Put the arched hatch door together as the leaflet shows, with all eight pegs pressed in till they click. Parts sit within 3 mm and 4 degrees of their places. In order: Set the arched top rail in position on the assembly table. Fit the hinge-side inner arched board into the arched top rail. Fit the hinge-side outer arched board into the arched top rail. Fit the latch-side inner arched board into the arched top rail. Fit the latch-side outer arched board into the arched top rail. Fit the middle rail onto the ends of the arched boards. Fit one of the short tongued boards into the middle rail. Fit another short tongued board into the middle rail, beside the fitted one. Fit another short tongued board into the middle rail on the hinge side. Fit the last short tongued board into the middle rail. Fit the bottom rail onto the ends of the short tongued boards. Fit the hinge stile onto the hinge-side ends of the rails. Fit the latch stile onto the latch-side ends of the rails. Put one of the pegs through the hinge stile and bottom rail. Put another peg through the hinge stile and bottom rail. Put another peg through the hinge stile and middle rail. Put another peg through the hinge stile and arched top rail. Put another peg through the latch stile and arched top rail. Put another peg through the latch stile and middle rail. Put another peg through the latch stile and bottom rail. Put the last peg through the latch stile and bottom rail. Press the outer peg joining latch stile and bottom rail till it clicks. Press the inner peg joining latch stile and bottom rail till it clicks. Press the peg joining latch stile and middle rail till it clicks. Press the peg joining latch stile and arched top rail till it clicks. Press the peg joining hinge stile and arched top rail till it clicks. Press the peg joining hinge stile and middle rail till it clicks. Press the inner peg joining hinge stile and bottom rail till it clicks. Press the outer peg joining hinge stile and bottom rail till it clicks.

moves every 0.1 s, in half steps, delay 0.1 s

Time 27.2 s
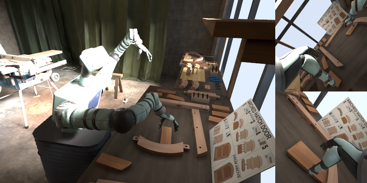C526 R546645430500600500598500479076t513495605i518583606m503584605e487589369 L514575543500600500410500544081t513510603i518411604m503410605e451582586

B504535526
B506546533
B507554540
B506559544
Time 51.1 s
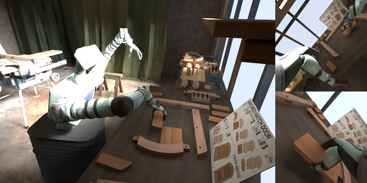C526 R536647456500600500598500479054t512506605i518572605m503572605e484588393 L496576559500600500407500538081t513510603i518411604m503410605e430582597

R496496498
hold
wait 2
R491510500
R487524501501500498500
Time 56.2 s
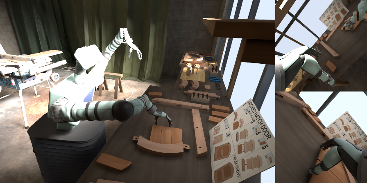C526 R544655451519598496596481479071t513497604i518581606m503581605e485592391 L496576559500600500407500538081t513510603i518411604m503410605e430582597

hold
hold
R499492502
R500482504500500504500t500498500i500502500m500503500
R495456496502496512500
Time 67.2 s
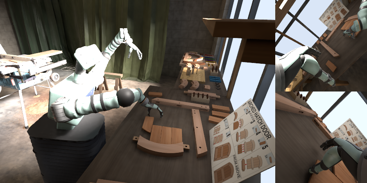C526 R533656474519598495596480478071t513497605i518581605m503581605e486588413 L496576559500600500407500538081t513510603i518411604m503410605e430582597

R486498437
R488498442e493490456
R487498449
R491496461t499500500
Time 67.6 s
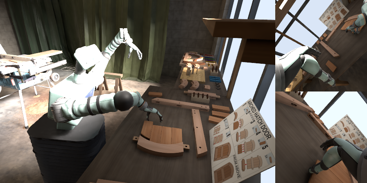C526 R531656460520598496596480478071t513497605i518581605m503581605e485586401 L496576559500600500407500538081t513510603i518411604m503410605e430582597

R494496473
R496496485
R497498492t498501500
hold
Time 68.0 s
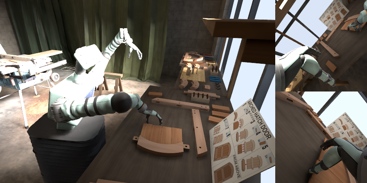C526 R530655454519598496596480478071t513497605i518581605m503581605e484585395 L496576559500600500407500538081t513510603i518411604m503410605e430582597

R497496497
hold
hold
Rt501500500
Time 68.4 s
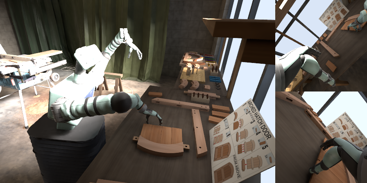C526 R529655454519598495596480478071t512498605i518581605m503581605e484585395 L496576559500600500407500538081t513510603i518411604m503410605e430582597

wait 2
R498492504
R499482506501500503500t500498500i500502500m500502500
R500458504504500511500
R500440500504500517500
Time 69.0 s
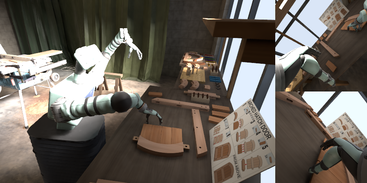C526 R530654455518598496596481478072t513497605i518581605m503582605e484584395 L496576559500600500407500538081t513510603i518411604m503410605e430582597

R498456499503500512500
R498478499
hold
hold
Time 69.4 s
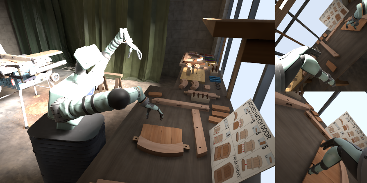C526 R530646455510599498597490478075t513496605i518583605m503583605e481579393 L496576559500600500407500538081t513510603i518411604m503410605e430582597

hold
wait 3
R499496497
hold
hold
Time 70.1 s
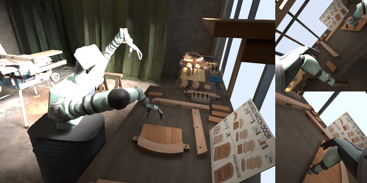C526 R530645455510599498597490478075t513496605i518583605m503583605e481579393 L496576559500600500407500538081t513510603i518411604m503410605e430582597

hold
B502501501
B508504506
R498498499 B516508513
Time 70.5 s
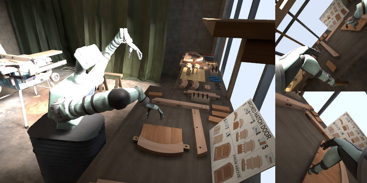C526 R530645456510599498597489478075t513496605i518583605m503583605e482579393 L496575559500600500407500537081t513510603i518411604m503410605e430582597

R502500501499500502500 B524513519
B532518525
B540522531
B546525536
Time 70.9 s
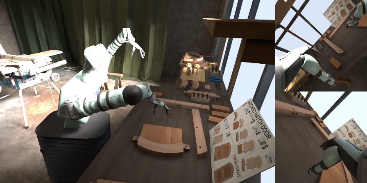C526 R546645473510600499598490486075t513496605i518583605m503583605e503579408 L504576574500600500405500530081t513510603i518411604m503410605e435582607

B550528539
B553530542
B557532545
B559533547
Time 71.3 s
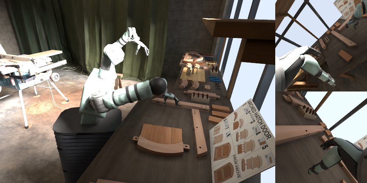C526 R566645501510600500599490497075t513496605i518583605m503583605e526579427 L513576596500600500402500519081t513510603i518411604m503410605e440582619

B559534547
R498498499 B558533546
B556532545
B553530543
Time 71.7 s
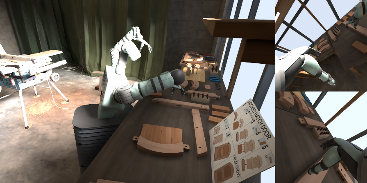C526 R587646539510600501599490511075t513496605i518583605m503583605e558579460 L521576626500600500400500505081t513510603i518411604m503410605e445582638

B549527539
R497496497 B544524534
B537521529
B530517524
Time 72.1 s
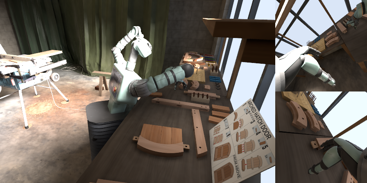C526 R599646572510600502597490522075t513496605i518583605m503583605e580579491 L524576651500600500400500494081t513510603i518411604m503410605e447582654

B523512518
B515507512
B506503505
hold
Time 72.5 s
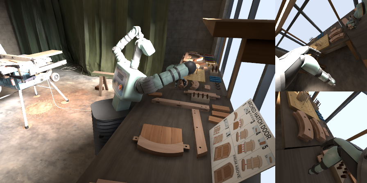C526 R603646586509600502596490527075t513496605i518583605m503583605e590579507 L524576661500600500401500489081t513510603i518411604m503410605e447582662

hold
hold
hold
hold
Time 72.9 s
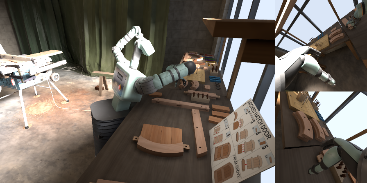C526 R603645585510599503596490527075t513496605i518583605m503583605e590579508 L523576660500600500401500489081t513510603i518411604m503410605e447582662

hold
hold
hold
hold
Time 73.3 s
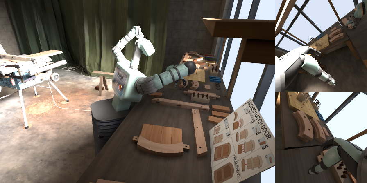C526 R603645585510600503596490527075t513496605i518583605m503583605e590579508 L523576660500600500401500489081t513510603i518411604m503410605e447582662

R520492494
R548484490
R583472486
R607466479500496500500
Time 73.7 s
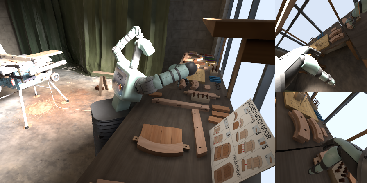C526 R610643584509600503596490527075t513496605i518583605m503583605e591580506 L523576661500600500401500489081t513510603i518411604m503410605e447582662

R612470473500484500500
R601482468499468502500
R574498465498454504500
R550508465498442504500
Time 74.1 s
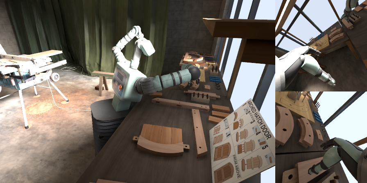C526 R633639579507600503590493543075t513496605i518583605m503583605e594585495 L524576660500600500401500489081t513510603i518411604m503410605e447582662

R539514465498438504500
R535516465498438504500
R533516469497438503500
R532516471495440502500
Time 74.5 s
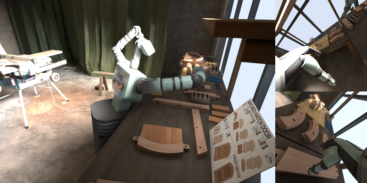C526 R641643572502600503561497579075t513496605i518583605m503583605e596594485 L523576660500600500401500489081t513510603i518411604m503410605e447582662

R524514475497450501500
R515510480497464501500
R507502488498482499500
hold
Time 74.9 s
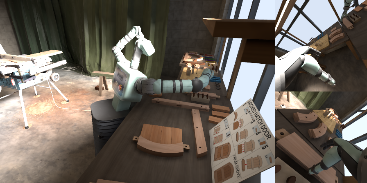C526 R647646567499600501533500594075t513496605i518583605m503583605e597602485 L524576660500600500401500489081t513510603i518411604m503410605e447582662

hold
hold
hold
R503510499498500499500
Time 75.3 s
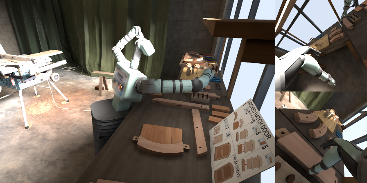C526 R647646567500600501532499595075t513496605i518583605m503583605e597603485 L523576660500600500401500489081t513510603i518411604m503410605e447582662

R505524498t500505501i500497501m500498500
R503540497t500501500i500499500m500499500
R500550496t500505501i500497501m500498500e501524507
R497538497t500509501i500494501m500497500
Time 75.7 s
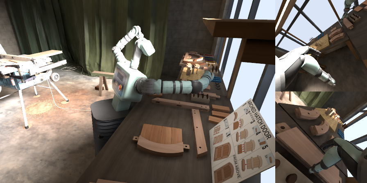C526 R648653567500600500532500595071t513498605i518581606m503582605e597606486 L524576660500600500401500489081t513510603i518411604m503410605e447582662

R498518499t500500499i500499500
R498506499t500500499i500499499m500495500
Rt500494499i500500499m500495500
Ri500498499m500495500
